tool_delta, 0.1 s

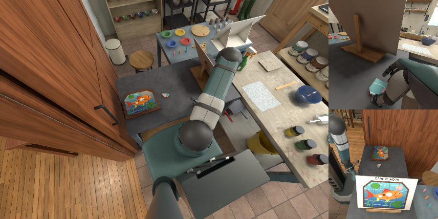R 272 904 506, -25 84 48, 89 0 45, 40, tips 15 9 124, 15 84 125, 7 44 74. Base. Camera 937, 0 90 43, 100 0 0

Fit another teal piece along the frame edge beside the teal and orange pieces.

R501500500500500500501t500500500i500501500m500500500 B500500500
